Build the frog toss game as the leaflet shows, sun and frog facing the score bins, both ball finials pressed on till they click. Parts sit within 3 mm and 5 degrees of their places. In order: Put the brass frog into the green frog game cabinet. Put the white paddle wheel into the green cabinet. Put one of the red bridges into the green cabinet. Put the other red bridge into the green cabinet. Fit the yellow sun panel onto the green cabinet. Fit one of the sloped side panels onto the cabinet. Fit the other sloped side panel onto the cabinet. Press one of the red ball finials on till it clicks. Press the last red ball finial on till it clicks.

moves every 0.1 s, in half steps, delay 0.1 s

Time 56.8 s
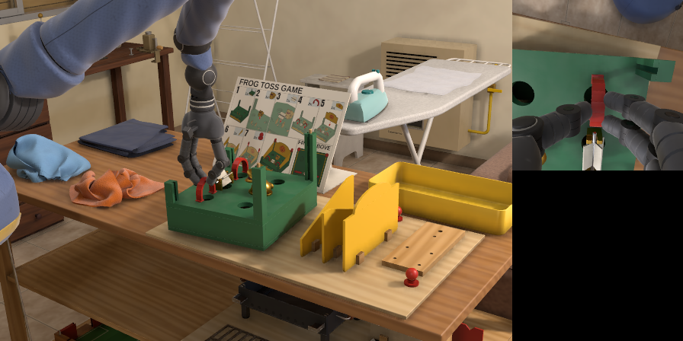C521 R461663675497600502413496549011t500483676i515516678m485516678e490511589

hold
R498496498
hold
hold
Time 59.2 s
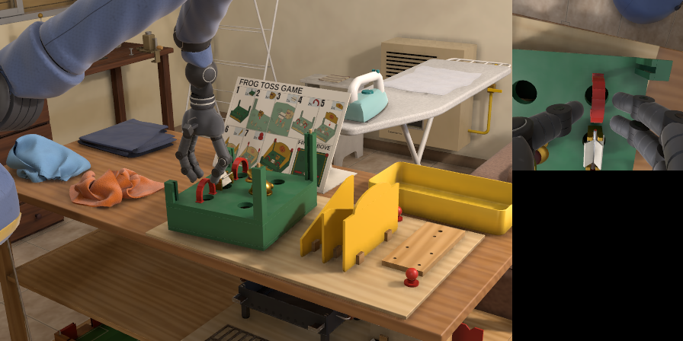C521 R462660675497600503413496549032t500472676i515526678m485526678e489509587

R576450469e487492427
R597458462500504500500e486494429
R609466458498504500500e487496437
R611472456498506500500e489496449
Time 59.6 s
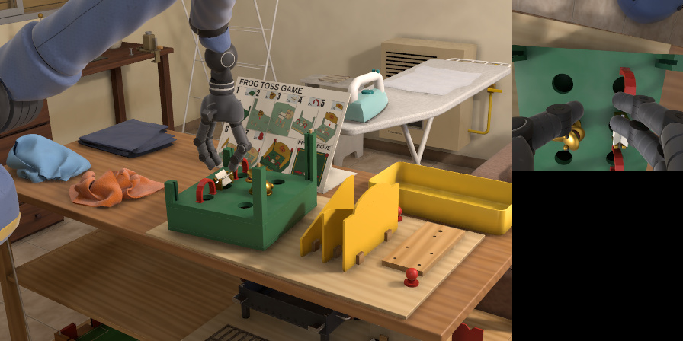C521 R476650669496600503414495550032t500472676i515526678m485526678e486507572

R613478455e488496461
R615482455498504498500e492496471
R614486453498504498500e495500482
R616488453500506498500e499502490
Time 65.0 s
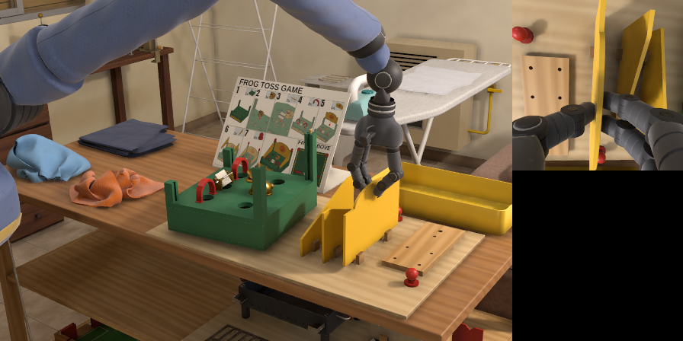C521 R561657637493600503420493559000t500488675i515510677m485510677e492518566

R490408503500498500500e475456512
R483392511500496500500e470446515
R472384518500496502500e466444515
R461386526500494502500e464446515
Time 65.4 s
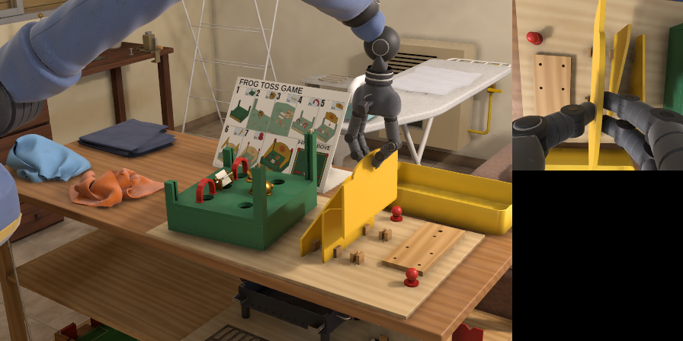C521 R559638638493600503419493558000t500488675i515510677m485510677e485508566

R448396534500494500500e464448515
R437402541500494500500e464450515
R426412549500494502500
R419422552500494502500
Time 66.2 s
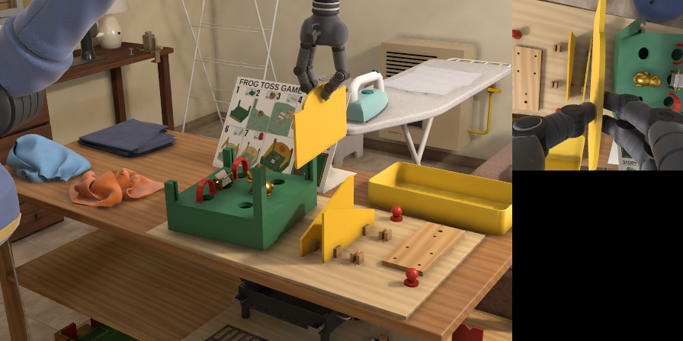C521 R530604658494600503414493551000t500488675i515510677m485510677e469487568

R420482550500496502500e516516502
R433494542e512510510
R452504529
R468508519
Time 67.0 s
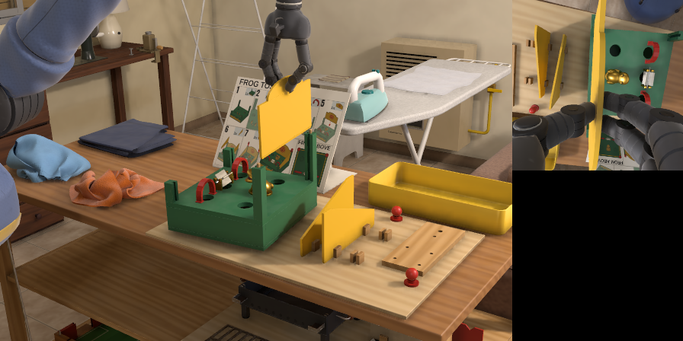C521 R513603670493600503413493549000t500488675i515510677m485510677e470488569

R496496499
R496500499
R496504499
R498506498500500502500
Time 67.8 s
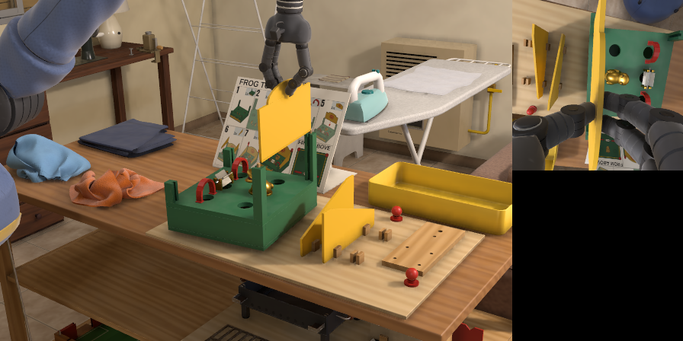C521 R513606671492600503413492549000t500488675i515510677m485510677e472490569

R495506497
R496506499
R496506499
R498504498
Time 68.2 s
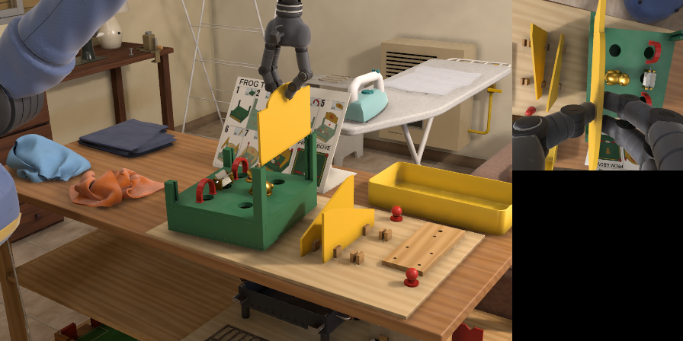C521 R512608671492600503413492549000t500488675i515510677m485510677e473491568

R498504498502500500500
R498504498
R496504499
hold
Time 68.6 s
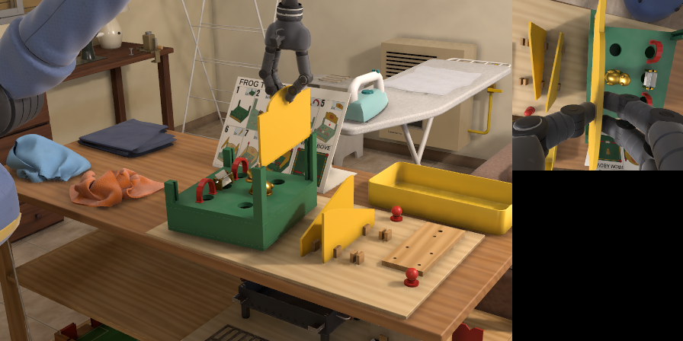C521 R513610670492600504413491549000t500488675i515510677m485510677e474492568

R496498501
hold
hold
R497514496
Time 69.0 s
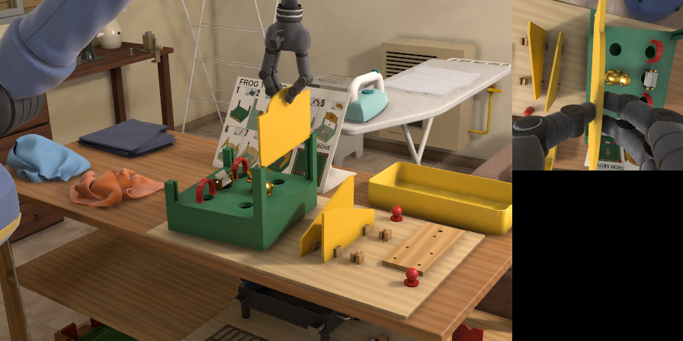C521 R512610671492600504413491549000t500488675i515510677m485510677e474493568

R495536497
R496558499
R498570500
R498576498
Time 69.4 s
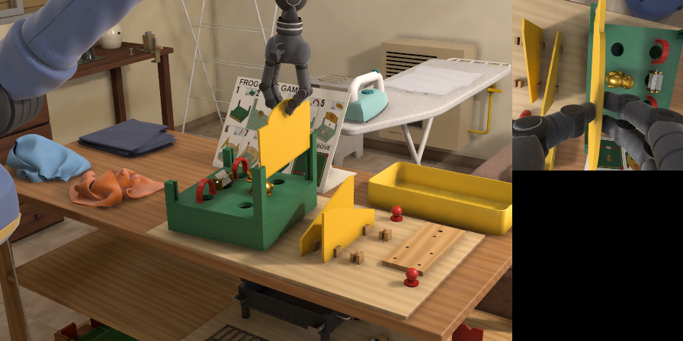C521 R512620671492600504413491549000t500488675i515510677m485510677e477496568

R495578497e534542513
R495568497
R496554499
R496536499
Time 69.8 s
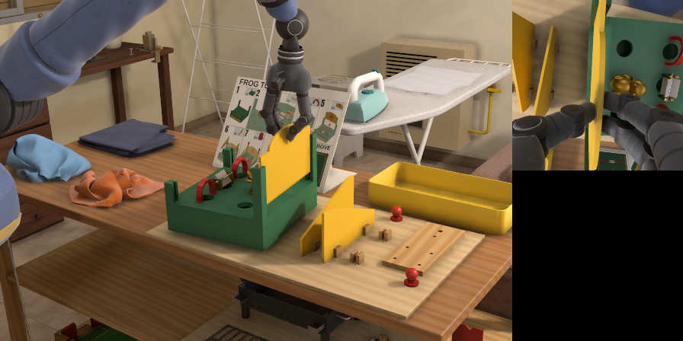C521 R512636670492600503413491549000t500488675i515510677m485510677e484504570

R496520499
R495506497
hold
hold
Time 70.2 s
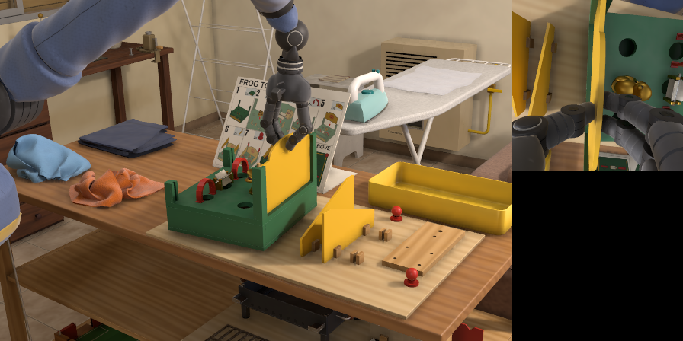C521 R512640671492600504413491549000t500488675i515510677m485510677e486508570

R498496498
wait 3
Rt500521489i500483492m500482492
Rt500509496i500493497m500492497
Rt500499500i500501500m500501500
Rt500498500i500502500m500502500
Rt500498500i500503500m500503500
Rt500497500i500503500m500503500
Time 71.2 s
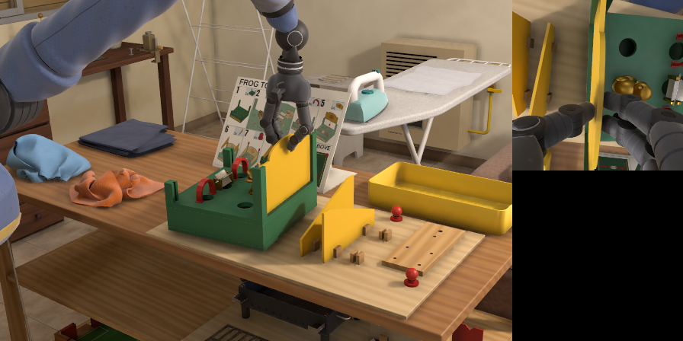C521 R512640671492600504413491549005t500485676i515513678m485512678e486508570

Rt500489500i500511500m500511500
Rt500488500i500512500m500512500
Rm500510500
hold
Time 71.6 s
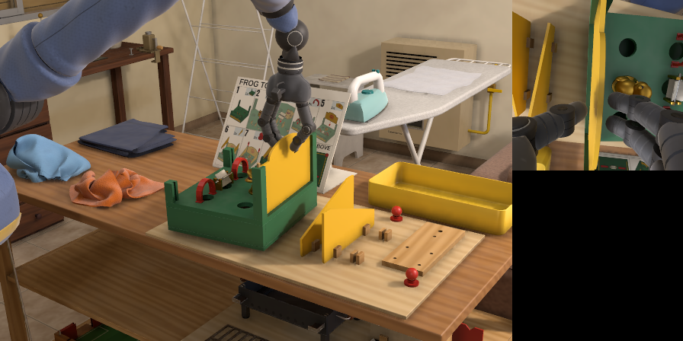C521 R512640671492600504413491549026t500475676i515523677m485523678e486508570

hold
Ri500501500
Rt500499501
R496484499
R498466498
R506444497
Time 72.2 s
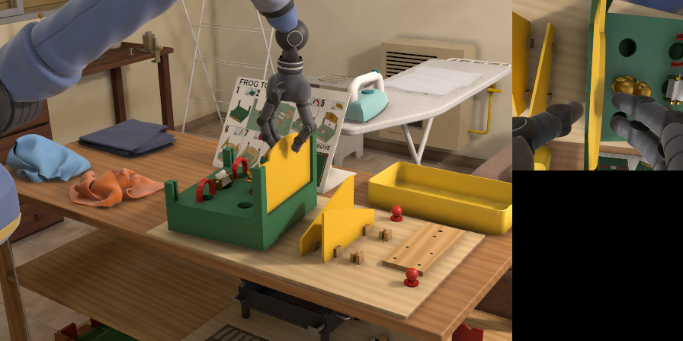C521 R512640671492600504413491549032t500472677i515526678m485526678e486507570

R516430498498502500500
R548444497498504500500
R584474496498506500500
R604520493500508498500
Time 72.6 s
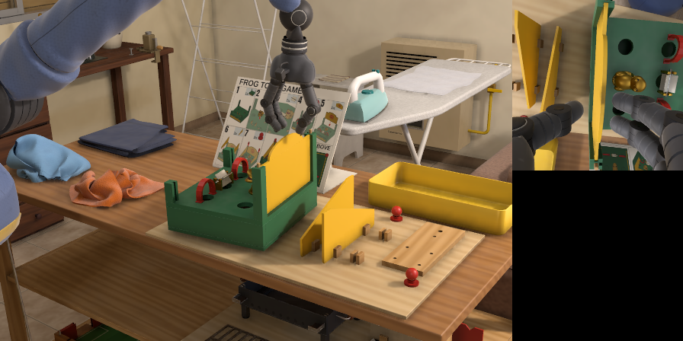C521 R517628670492600503414492550032t500472677i515526678m485526678e482502570

R602556493500510498500e534540541
R588580491500510498500
R572588492499508496500
R549586493499506496500
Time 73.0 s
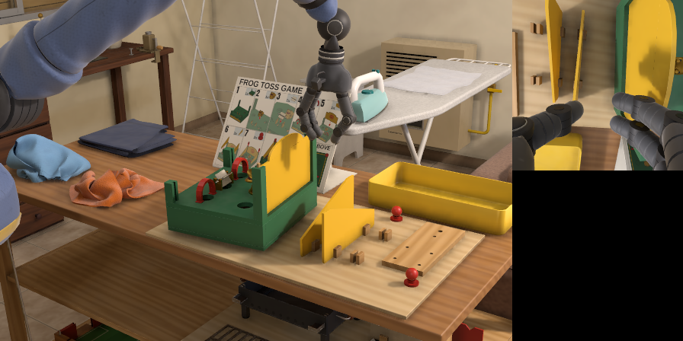C521 R538637669492600503417492556032t500472677i515526678m485526678e488508578

R532578495499506496500
R516560498
R506544497
R500522498
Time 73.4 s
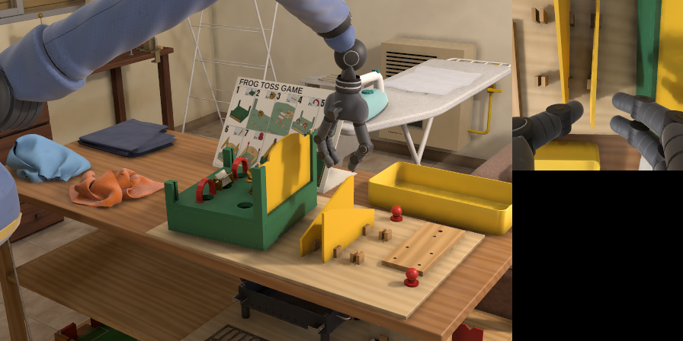C521 R547654669493600502419493559032t500472677i515526678m485526678e494518582

hold
hold
hold
R496516499t500503500i500499501m500498500
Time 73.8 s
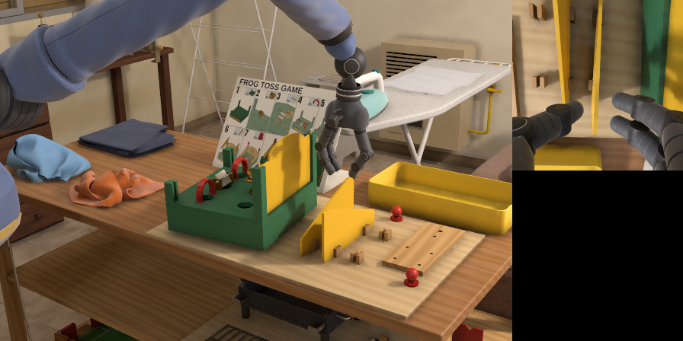C521 R547657668494600503419493559032t500472677i515526678m485526678e495520582

R496534499t500506500i500496501m500495500
R496550499
R498552498t500504500i500495500m500495500
R495544497t500505498i500495498m500496499
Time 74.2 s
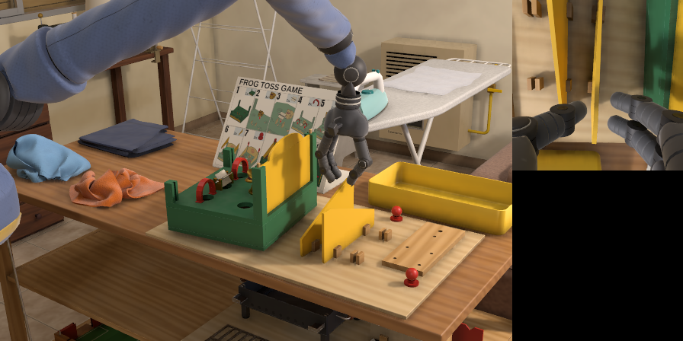C521 R547664669494600503419493559024t500477677i515523679m485523678e497524583

R496528499t500501500i500497500m500498500
R496510499i500499500
hold
hold
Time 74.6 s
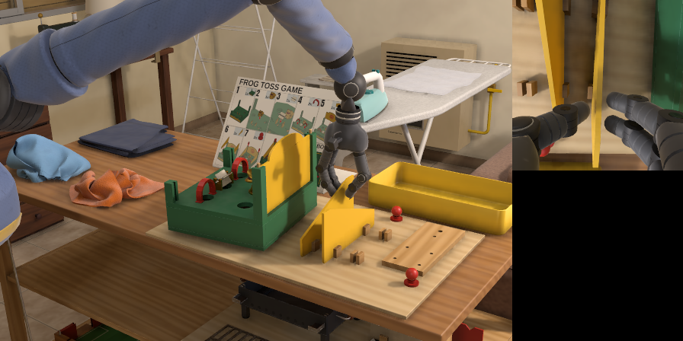C521 R547671668494600503419493559018t500479676i515520678m485520678e499528584

hold
R498498500t500505500i500496500m500496500
Ri500495500m500495500
Rt500505500i500495500m500495500
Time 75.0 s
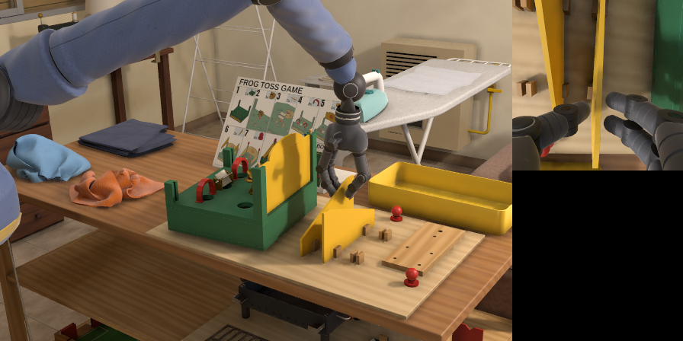C521 R547672669494600503419493559014t500481677i515518678m485518678e499529584

Rt500505500i500495500m500495500
Rt500505500i500495500m500495500
Rt500505500i500495500m500495500
Rt500501500i500499500m500499500
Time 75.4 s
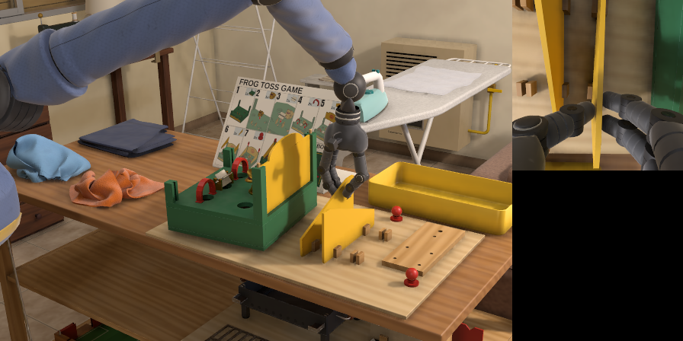C521 R547671669494600503419493559003t500486677i515512679m485512678e499529584

Rt500511495i500492497m500493497
Rt500521489i500484492m500485492
Rt500528484i500478489m500479489
hold
Rm500479490
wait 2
R498480498
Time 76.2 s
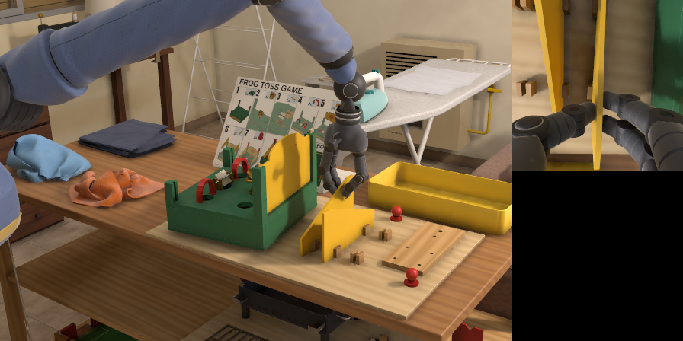C521 R547672669494600503419493559000t500489676i515511678m485511677e499529584

R498464498e493484507
R496440501
R496422499
R498402498
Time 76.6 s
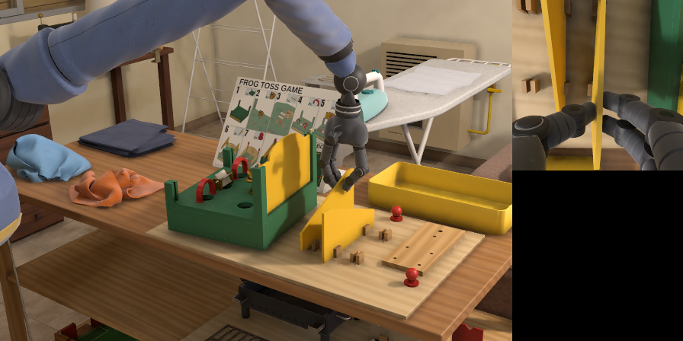C521 R547665669494600503419493559000t500489676i515511678m485511677e497524583

R498388498
R498376502
R496374503498502500500
R496376503498510500500
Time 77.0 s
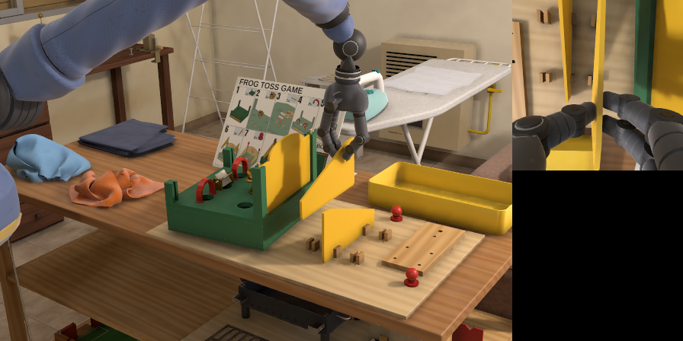C521 R547644669494600504419493559000t500489676i515511678m485511677e491513580

R494382503498520500500e469450513
R493392507498536500500e475462510
R488404512498550500500e483476507
R481414521500556502500e491488505
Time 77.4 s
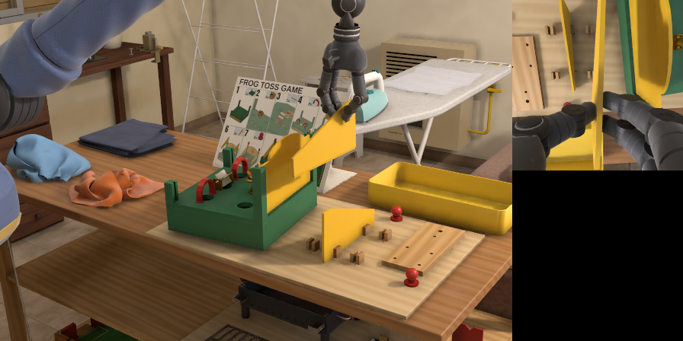C521 R546620670495600504429494570000t500489676i515511678m485511677e484502579

R474420530500558502500
R464432542500558500500
R455446553498558500500
R448468560500558502500
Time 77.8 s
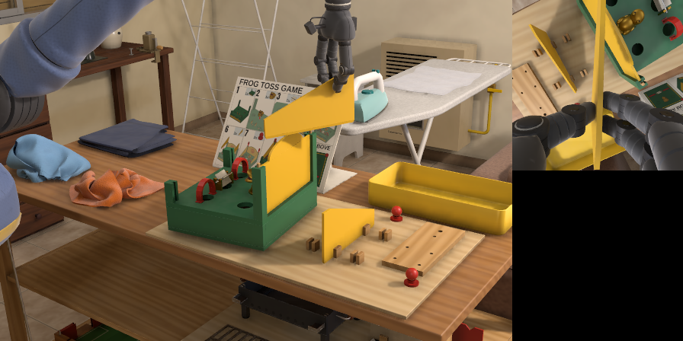C521 R541604676497600506463494593000t500489676i515511678m485511677e481499579

R445490565500558502500
R445508565500558502500
R444520563500558500500
R446530560502558500500
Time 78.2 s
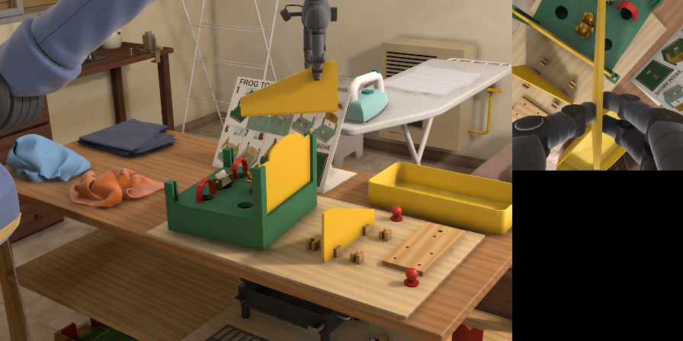C521 R531601690499600505505495600000t500489676i515511678m485511677e482500585

R448534558504556501500
R453538553504546501500
R458536546502532502500
R466530533502516502500
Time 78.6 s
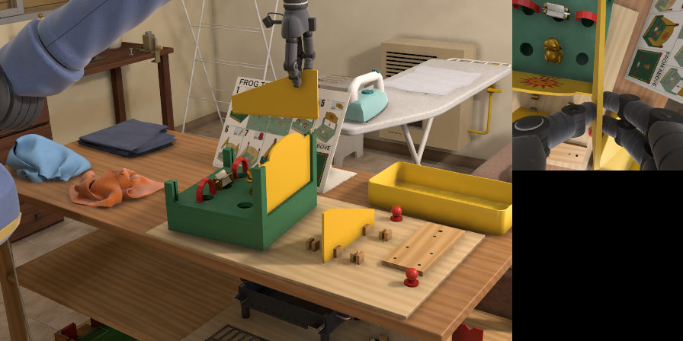C521 R521609702502600506542494590000t500489676i515511678m485511677e486505593

R477520522
R489508510502500500500
hold
hold
